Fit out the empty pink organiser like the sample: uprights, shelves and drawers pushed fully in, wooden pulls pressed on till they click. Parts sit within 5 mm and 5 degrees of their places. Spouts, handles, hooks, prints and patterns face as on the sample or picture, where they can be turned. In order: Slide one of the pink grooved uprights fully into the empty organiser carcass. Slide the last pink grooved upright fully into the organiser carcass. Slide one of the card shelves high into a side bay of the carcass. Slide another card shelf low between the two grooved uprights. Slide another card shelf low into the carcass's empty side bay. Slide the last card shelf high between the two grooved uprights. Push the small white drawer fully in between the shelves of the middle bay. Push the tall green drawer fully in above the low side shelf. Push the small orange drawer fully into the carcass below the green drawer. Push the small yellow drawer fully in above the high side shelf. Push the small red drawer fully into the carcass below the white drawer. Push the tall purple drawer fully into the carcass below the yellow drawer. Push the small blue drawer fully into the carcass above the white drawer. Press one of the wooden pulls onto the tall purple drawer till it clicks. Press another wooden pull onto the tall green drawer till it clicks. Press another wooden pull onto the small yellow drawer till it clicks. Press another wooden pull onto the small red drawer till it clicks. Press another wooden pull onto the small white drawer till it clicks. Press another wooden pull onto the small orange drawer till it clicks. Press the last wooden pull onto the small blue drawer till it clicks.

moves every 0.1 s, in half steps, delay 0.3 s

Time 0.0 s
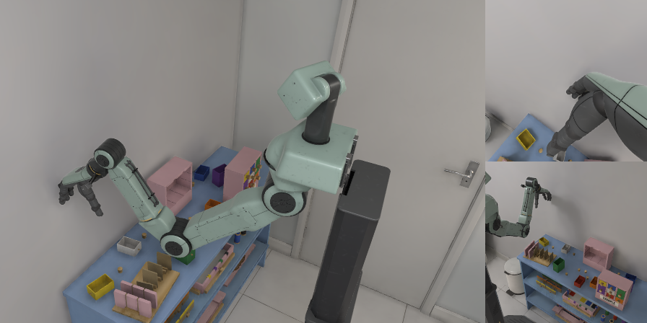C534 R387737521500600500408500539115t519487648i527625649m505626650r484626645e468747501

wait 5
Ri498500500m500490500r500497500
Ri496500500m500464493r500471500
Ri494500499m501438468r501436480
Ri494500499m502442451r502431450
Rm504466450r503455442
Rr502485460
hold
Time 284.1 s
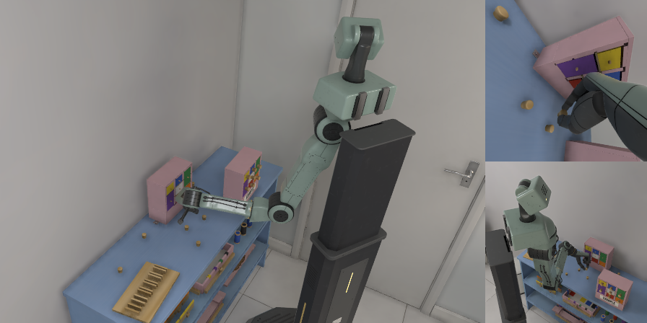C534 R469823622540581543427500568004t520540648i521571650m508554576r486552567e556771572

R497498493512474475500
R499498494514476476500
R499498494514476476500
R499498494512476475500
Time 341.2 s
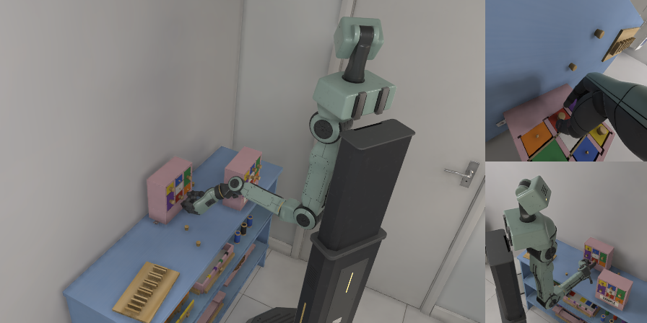C534 R463819632423525559458550424019t520529649i520583650m508553589r486548580e587776570

R507478533476526486500
R503476533476526486500
R501474533476526486500
R504474531476526486500
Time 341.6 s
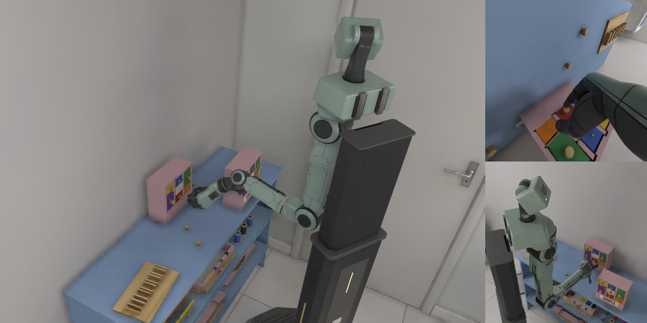C534 R469815638438543566449541425019t520529649i520583650m508553589r486548579e584776572

R508472529475526488500
R514470526475526488500
R521472525477528489500
R526474528477528489500
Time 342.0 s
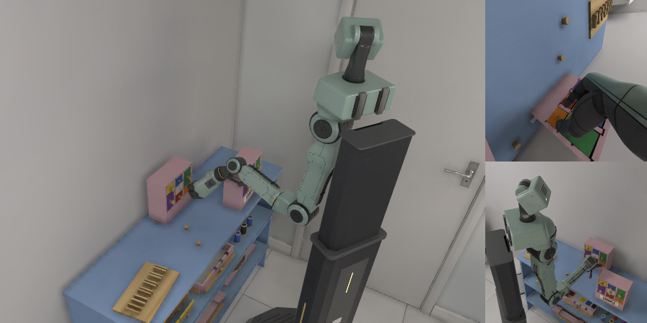C534 R470810645456561566438533429019t520529649i520583650m508553589r486548579e577775578

R527480534477528491500
R524486542477528491500
R523492552477530491500
R520494559477530493500
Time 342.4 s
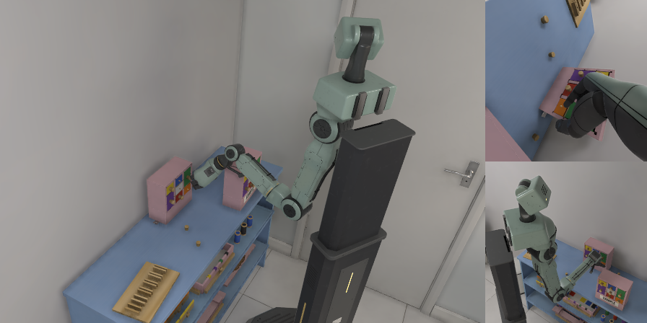C534 R476804651475575561426526438019t520529649i520583650m508553589r486548579e571774584

R517502565477528495500
R511508566476528499500
R503514563476528501500
R494518558477528503500
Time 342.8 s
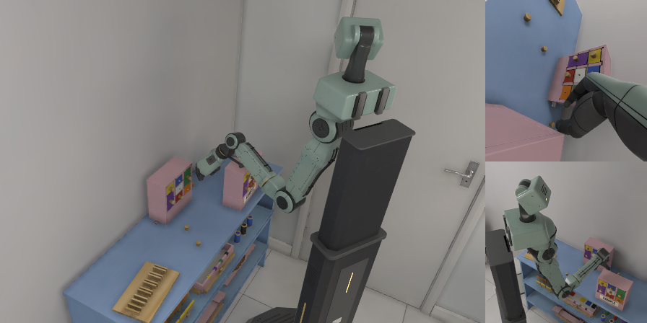C534 R482803662492586550415520452019t520529649i520583650m508553589r486548579e565771594

R483522550479530505500
R472524540479530507500
R465526535479528507500
R459530532481528507500
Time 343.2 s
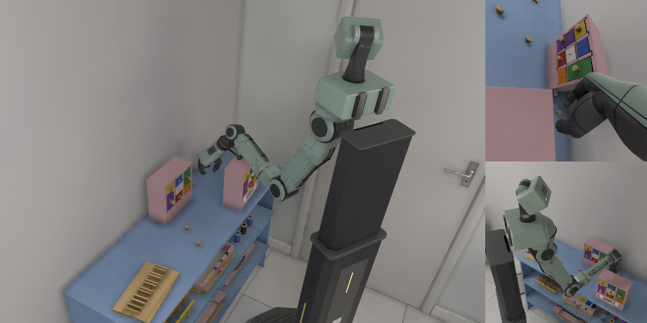C534 R482807675501594534406512468019t520529649i520583650m508553589r486548579e560766605

R455532530481530507500
R452536525481530505500
R450538523481530505500
R455540520483526506500
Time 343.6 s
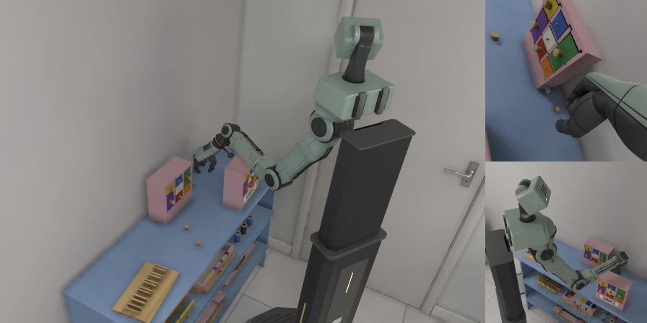C534 R474814682502599517401504489019t520529649i520583650m508553589r486548579e554760613

R466534513489518506500
R479526505493512503500
R490514501498506502500
hold
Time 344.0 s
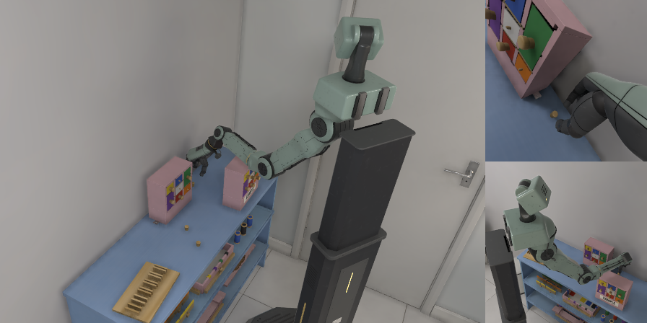C534 R465823687501600502400501510019t520529649i520583650m508553589r486548579e547753621

hold
hold
R500500500
hold
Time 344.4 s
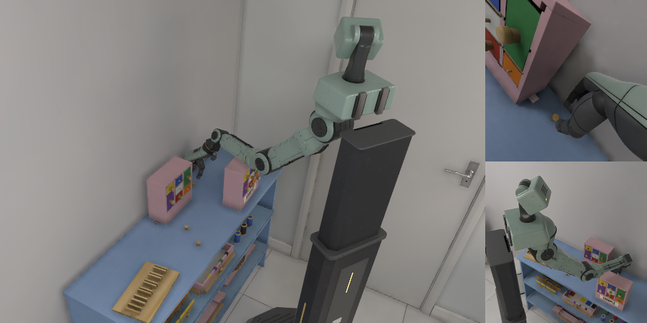C534 R463825687500600500401500514019t520529649i520583650m508553589r486548579e546752622

hold
R500508500
R500518500
R500528500
R500536500
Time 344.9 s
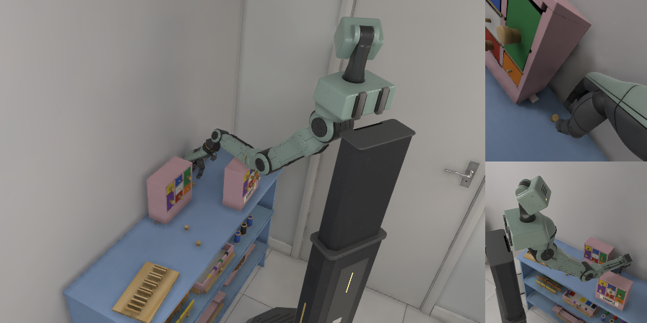C534 R463826687500600500401500514019t520529649i520583650m508553589r486548579e546752622

R500536500
R500530500
R500520500
R500512500
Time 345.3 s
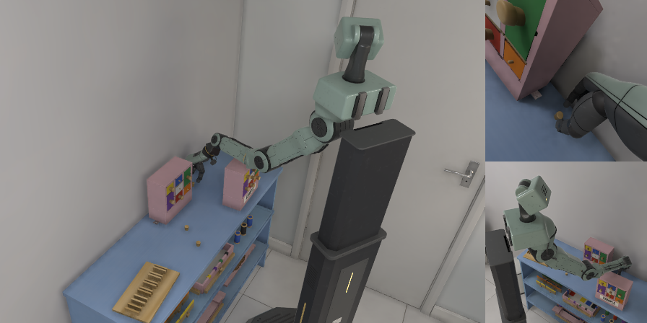C534 R463833687500600500401500514019t520529649i520583650m508553589r486548579e544749624

hold
hold
hold
hold
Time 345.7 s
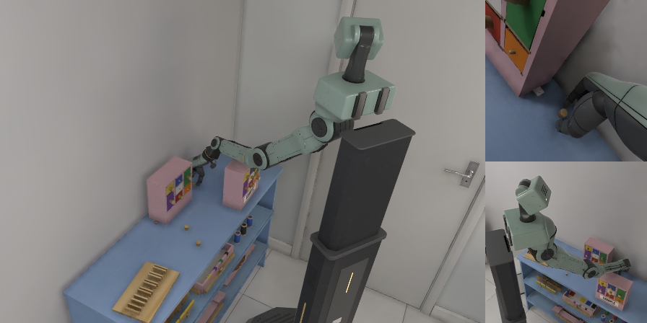C534 R463836687500600500401500514019t520529649i520583650m508553589r486548579e543748625

Rt500504500i500496500
Rt500507500i501492500
Rt500510500i501490500
Rt500504500i501494500
Rt500504500i500495500
Rt500500499i500498500
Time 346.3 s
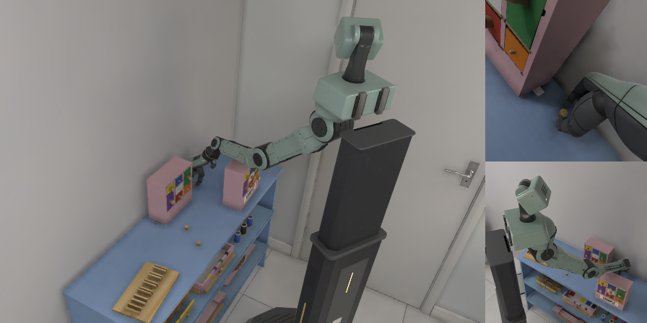C534 R463836687500600500401500514012t520534649i521577650m508553589r486548579e543748625

Rt500506498i501493498m500499499r500500499
Rt501512497i502488496m500500496r500500496
Rt501515496i502485495
Ri502487495m500500496r500500496
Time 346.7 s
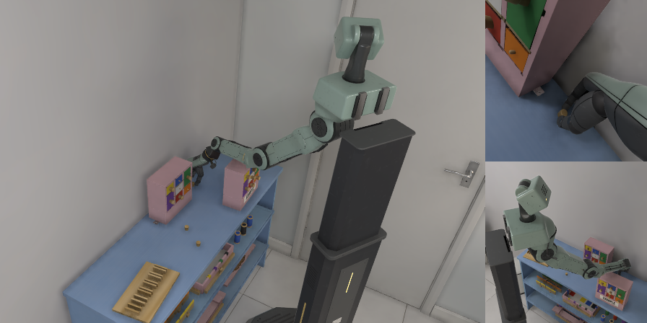C534 R463836687500600500401500514006t520537649i521573651m508553589r486548579e543748625

Rt501515496i502485495m500500496r500500497
Rt502515496m500500496r500500497
Rm500500496r500501497
Rm500500496r500501497
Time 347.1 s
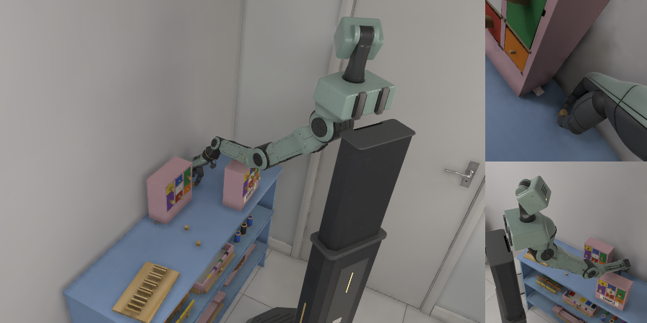C534 R463836687500600500401500514004t519539648i521571650m508553585r486548575e543748625

hold
R500496500t502513496i502487496m500500497r500501497
R500490500m500501497
R504480499503498496500t502512497i502488496r500501498
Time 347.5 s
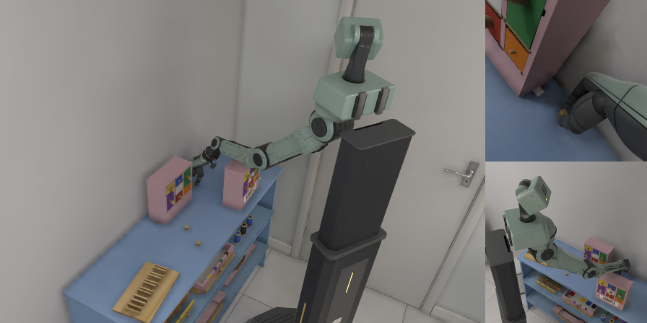C534 R463836687500600500401500514004t519539648i521571650m508553579r486549571e543748625

R511470495507496491500r500502498
R519470493512496484500m500500499
R526480490518494476500t502511497
R530488490522492471500i502489497
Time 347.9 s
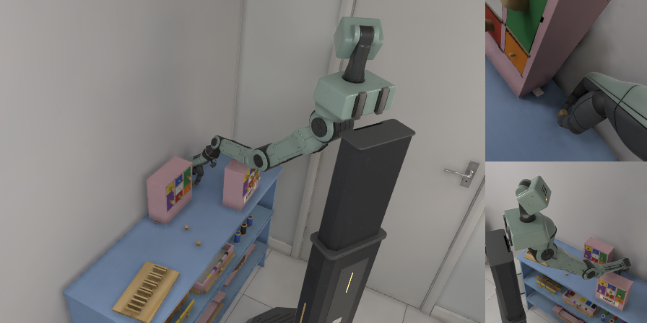C534 R463833687502600502401502513004t519539648i521571650m508554576r486550568e545751622

R532494490522490471500
R534498491522490471500t501511497
R532500488522490471500
R532500488522488471500t501510498i501490497
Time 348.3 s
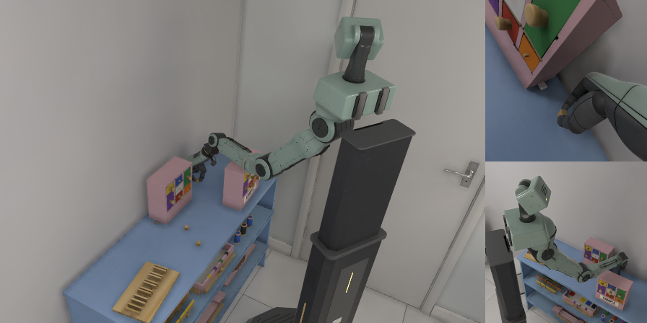C534 R470829686519597516402518509004t520539649i522571650m508554576r486552567e546756614

R534502489522486471500t501509498i501491497
R534502491520486473500t501508498i501492497
R534502491520484473500t501507498i501493498
R532502490520482473500i501494498
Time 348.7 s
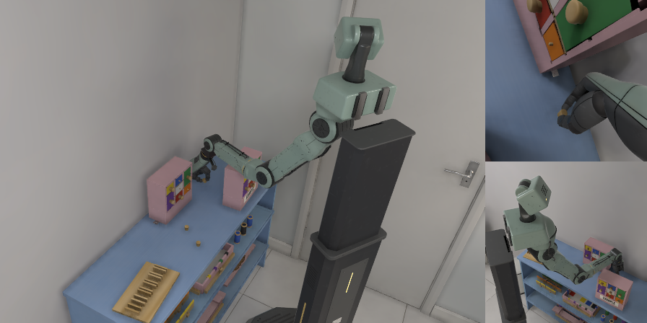C534 R478828684537586534407537505005t520539649i521571650m508554576r486552567e547760607

R532504490518480474500t501508498i501492498
R527502492516480474500t501509497i501491497
R525502492514478474500
R519500493514476474500
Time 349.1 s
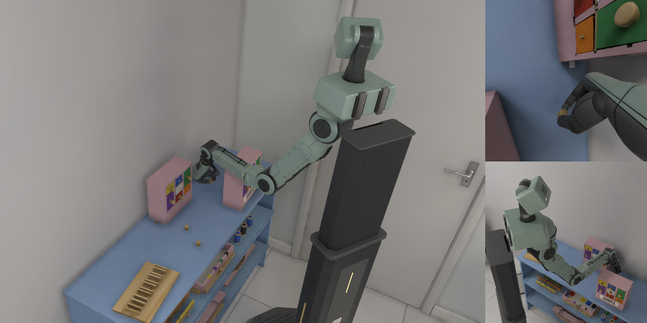C534 R486828683547571552416555501005t520539649i521572650m508554576r486552567e549764601

R517502492514476476500t502511497i502489497
R515500492512476475500t502514496i502486496
R513500492512476475500t502515496i502486495
R511500492512476475500i502485495
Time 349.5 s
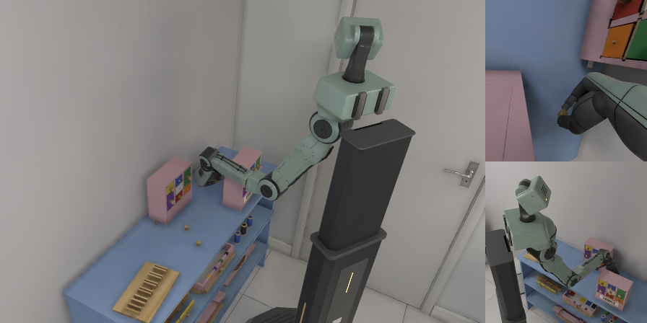C534 R491827682549555567429570494005t520539648i521571650m508554576r486552567e551766596

R507500491512476475500i502486495
R506500489512476475500t502513496i502487496
R504500486510476473500i502488496
R500498486510476473500
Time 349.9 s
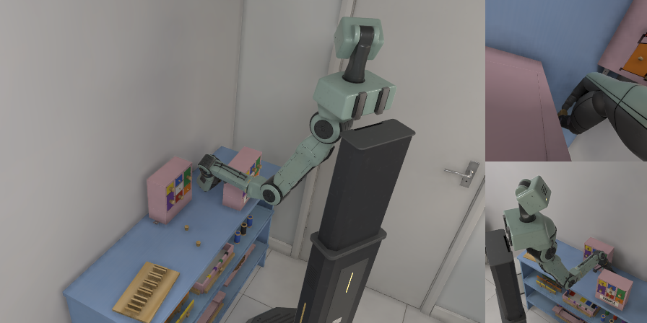C534 R494827681544540581445583489004t520539648i521571650m508554575r486552567e553767592

R498496486512476475500t501512497i502488496
R496498485512476475500
R494498483512476473500
R494496483512476473500t502512497i502489497
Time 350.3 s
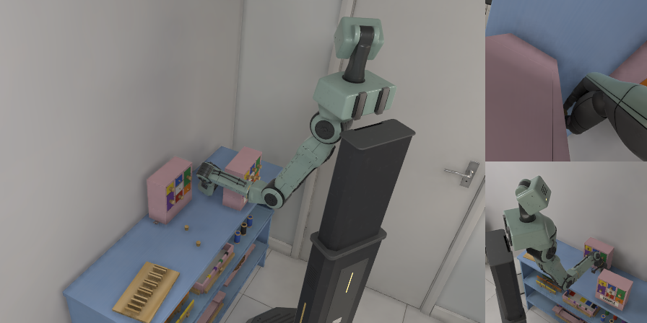C534 R494826678534525591465593487004t520539648i521571650m508554575r486552567e554769589

R494496483512476473500t502511497
R493494481512478473500
R493494479512478473500t501510498i501490497
R491494480512478473500t501509498i501491497
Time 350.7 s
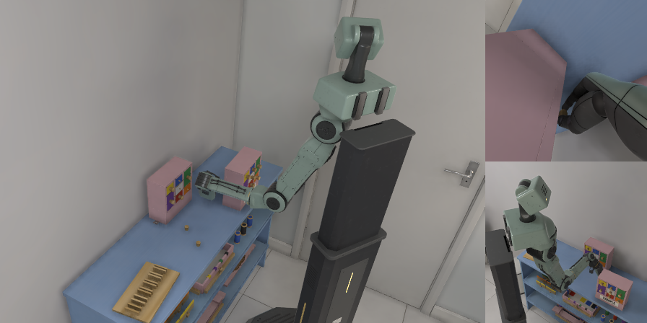C534 R492824675520512597486599491004t520539649i522571650m508554575r486552567e555770585

R491494480512478475500t501508498i501492497
R489492478512478475500t501507498i501493498
R491492478514480474500t501506498i501494498m500500501r500499501
R491492478514480474500t501507498i501493498
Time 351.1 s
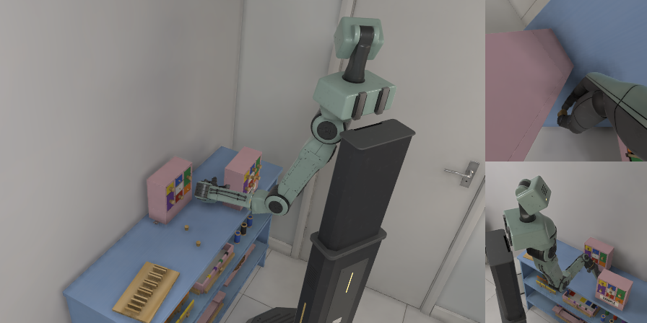C534 R489822671504500600508600500005t520539649i521571650m508554575r486552567e557771582

R489490478514478474500t501508498i501492498
R487490476514478474500t501511497i501489497
R489492476514480474500i502488496r500501500
R489490476516480474500i502489496
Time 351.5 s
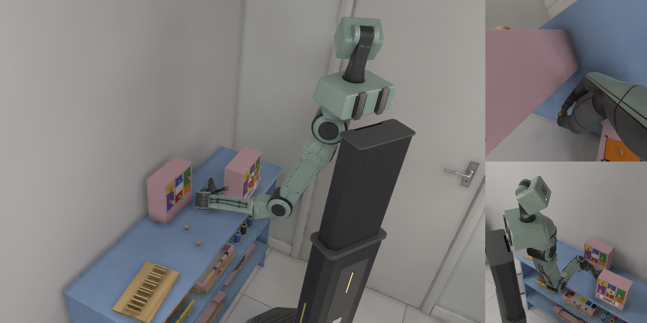C534 R486820666486491599527596512005t520539649i521572650m508554576r486551568e559772579

R487490476516480472500t501510497m500500499
R488490474516480472500i501490497
R488490474516480474500t502512496i502488496
R488490474516480474500t502514496i502487496
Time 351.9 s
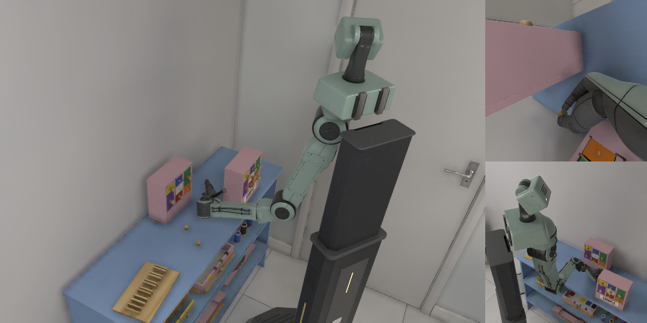C534 R483818660468485594542586528004t520539649i522571650m508554576r486552568e561773576

R487488476518480474500r500500499
R488490474518480474500t501514496i502485495
R488490474518480474500
R486488474518482476500t502514496
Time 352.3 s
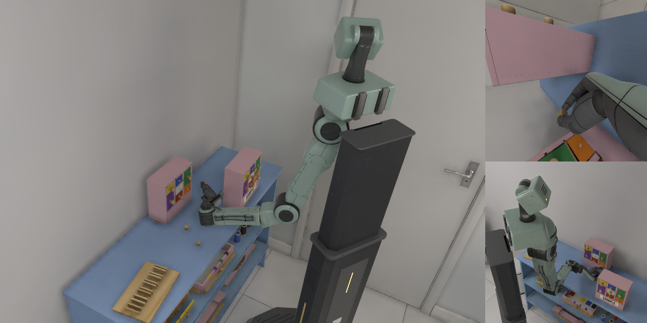C534 R479815654451483586554572545004t520539648i521571650m508554575r486552568e565773574

R486490474518482474500i502486495
R486490474520480475500
R484490471520480475500
R484490471520482475500
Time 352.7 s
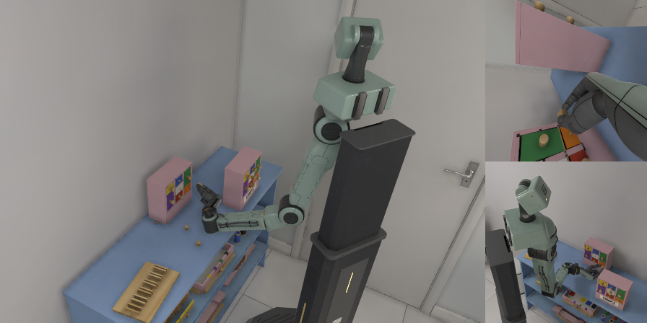C534 R475813648436484575558553561004t520539648i521571650m508554575r486552567e569774573

R484490473520482477500
R482490473520480477500
R482490473520480475500
R481490475520482477500
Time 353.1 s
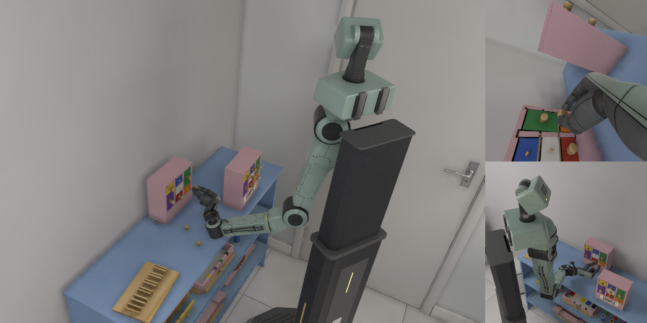C534 R471811641423488563557531576004t520539648i521571650m508554575r486552567e573775572

R477490478519482479500
R476492482515486480500
R479494491510490485500
R486496496507494493500
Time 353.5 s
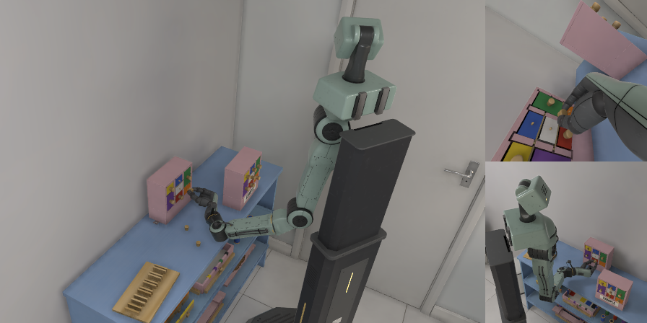C534 R466809635413495550549509587004t520539648i521571650m508554575r486552567e576775571

R494498499
hold
hold
hold
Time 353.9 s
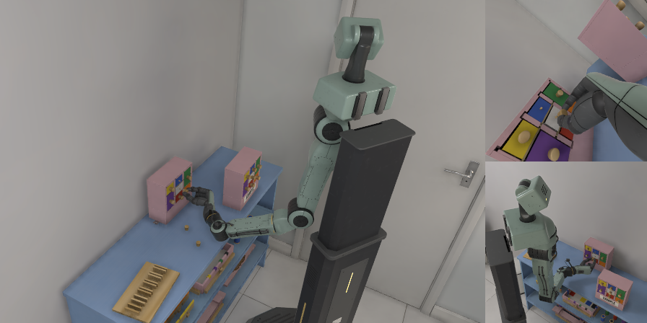C534 R462808633410500544544499590004t520539648i521571650m508554575r486552567e576775571

hold
R498500502
R493498505
R491498505
R491498505
R491498505
R491500505
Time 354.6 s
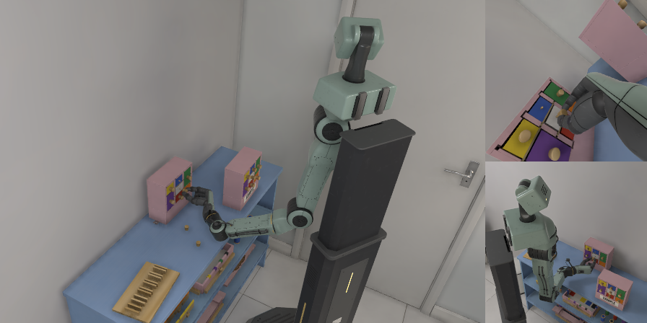C534 R461808633410500544544499590004t520539648i521571650m508554575r486552567e575775571

R493500505
R493500503498500498500
R493500503
R493500503500500500500
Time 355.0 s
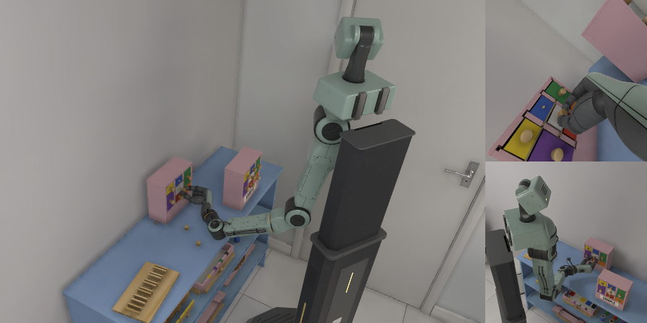C534 R459808634410500544544499590004t520539648i521571650m508554575r486552567e573775572

R493500503
R492500503
R493500503
hold
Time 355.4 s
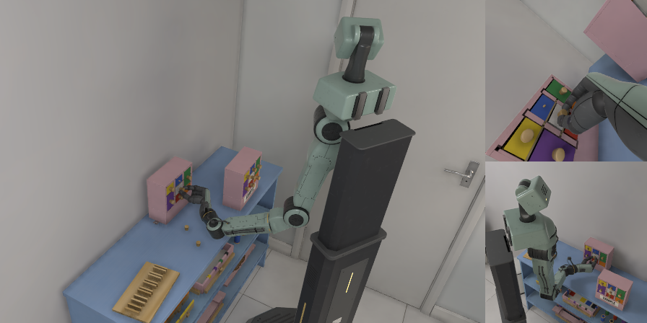C534 R458808635410501544544499590004t520539648i521571650m508554575r486552567e571775572

hold
Rt501511497i502489497
Rt500504499i500496499
Rt500499500i500501500
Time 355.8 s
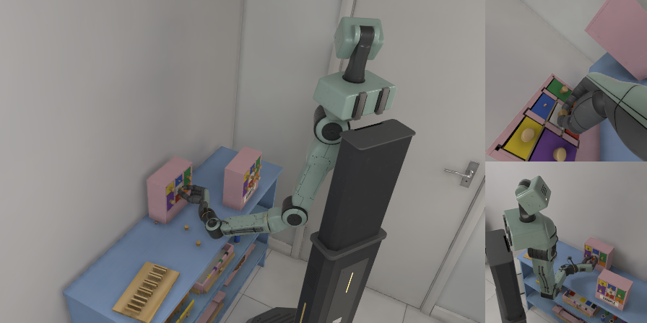C534 R457808635410501544544499590005t520538649i521571650m508554575r486552567e570775572

hold
Rt500499500i500501500
Ri500501500
Rt500497500i499503500
Rt501493500i499508500m500498503r500498504
Rt500491500i499509500m500499505r500497507
Rt500495500m500499510r500497509
Rt500499500r500499507
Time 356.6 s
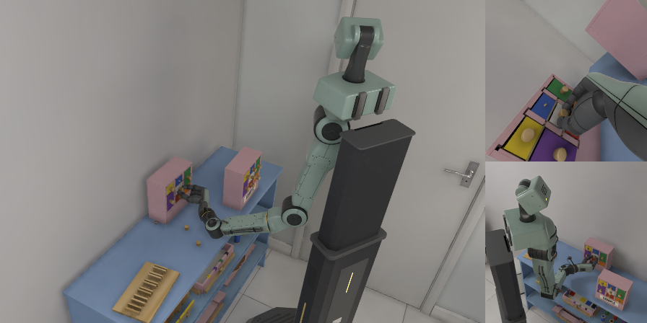C534 R457808636410501544544499590011t520534649i521576650m508553576r486551568e570774572

Rt500501500m500500504r500500505
Rm499500503r500500503
Rr500500502
Rm500500503
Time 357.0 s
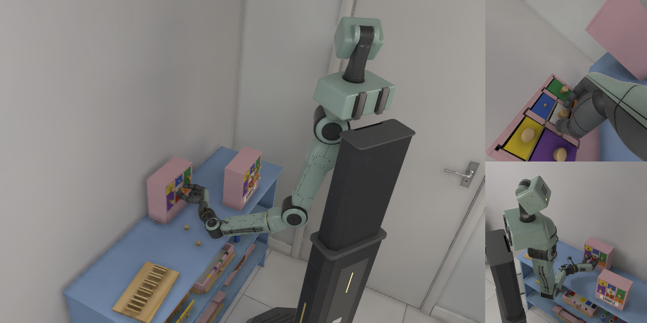C534 R457808636410501544544499590019t520529649i520583650m509552585r487549577e570774572

Rm500500503
Rm500501502
R507500497
R515500494
R528498488
R537498481500500502500
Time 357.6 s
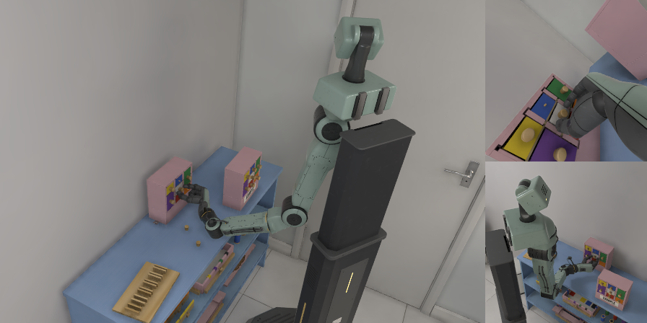C534 R457808636410501544544499590019t520530649i520583650m508552589r486549579e571775572

R540504477494508513500
R531506478489514523500
R519506481486518526500
R510504485486520528500
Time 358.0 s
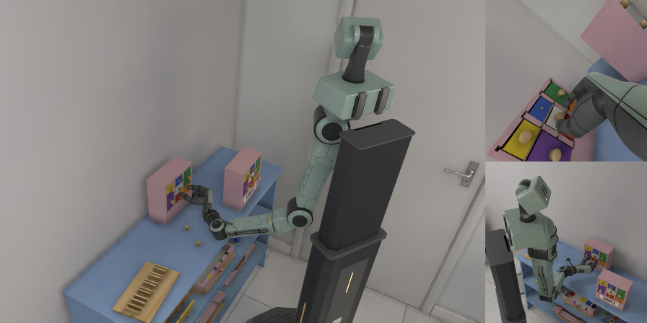C534 R464808632411500545545500589019t520530649i520583650m508553589r486549579e577775571

R508504487486520530500
R506504489484518530500
R503502490484518528500
R503502490484520528500
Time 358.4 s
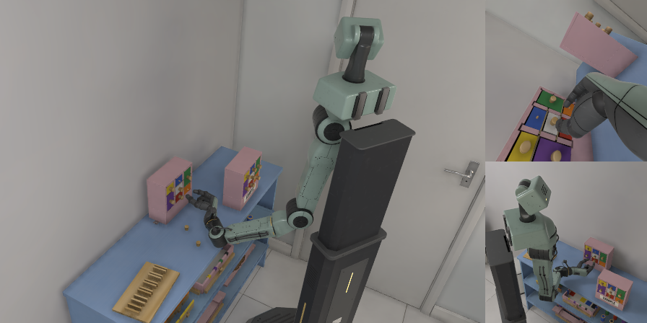C534 R468809629419487557554519582019t520530649i520583650m508553589r486549579e572775570

R501502490486520528500
R501502490486518528500
R501502490484518528500
R499502490484518528500
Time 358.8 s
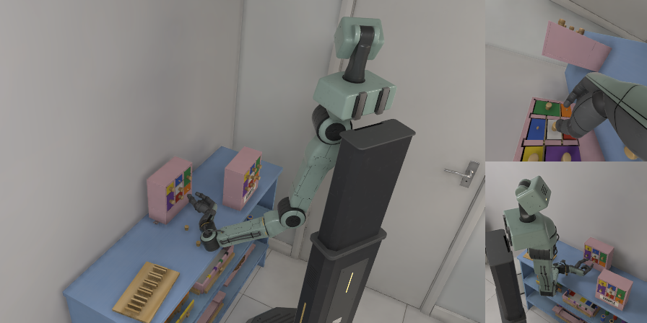C534 R470809627432478570559541570019t520530649i520583650m508553589r486549579e563773568

R499502492484520528500
R499502492484520528500
R499502490486520528500
R499502492486520526500
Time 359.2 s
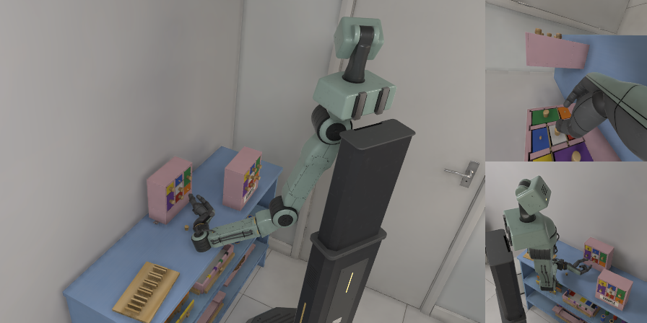C534 R471809625451473583556563554019t520530649i520583650m508553589r486549579e556771567

R497500492484518528500
R497500492484518528500
R497502492486520526500
R497502492486520526500
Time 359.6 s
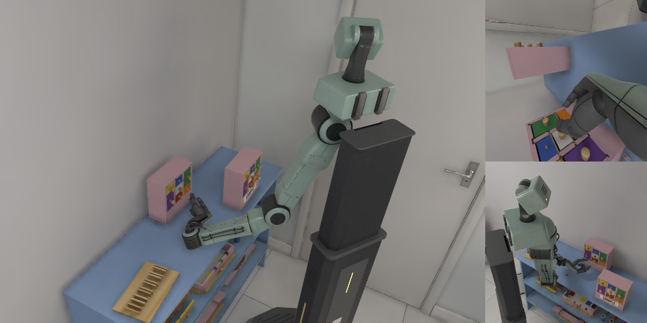C534 R472810624467474591548578540019t520530649i520583650m508553589r486549579e549769566

R497502492484520528500
R497500492484520528500
R495500493486520528500
R497502493486520526500
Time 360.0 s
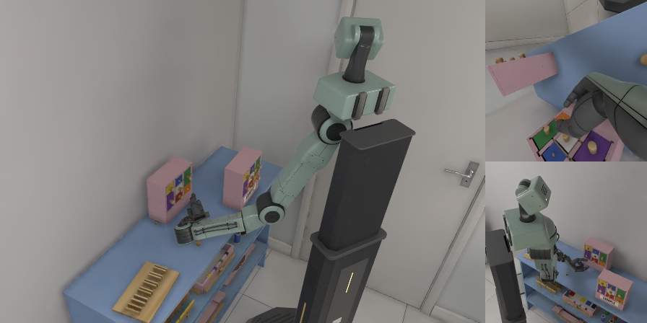C534 R472811622486479597535590524019t520530649i520583650m508553589r486549579e544767566

R497502493486520526500
R495500493486520528500
R495500491484522528500
R497500492484522526500
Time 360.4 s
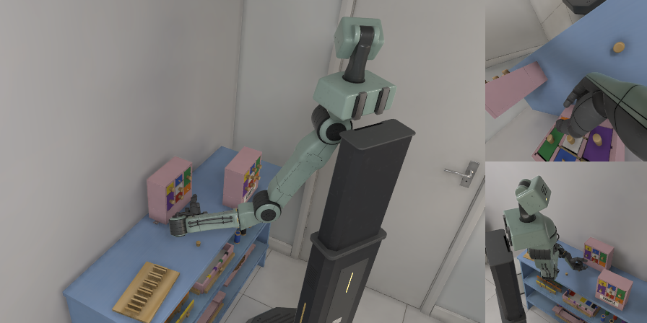C534 R472811620505489599518598510019t520530649i520583650m508553589r486549579e541765567

R497500493486520526500
R497502495486520526500
R497502495486522526500
R497500493486522528500
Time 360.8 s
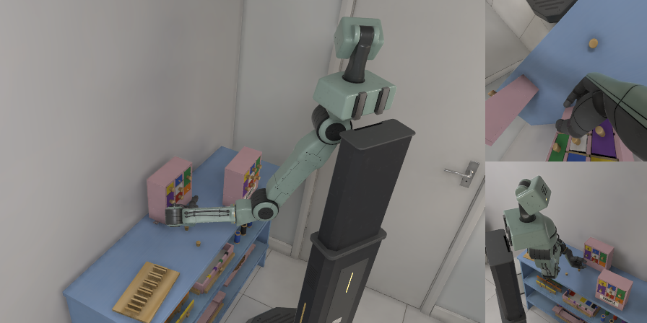C534 R472812618522503597497600497019t520530649i520583650m508553589r486549579e540764568

R497500493486520528500
R497502495486520526500
R497502495486522526500
R497500495486522526500
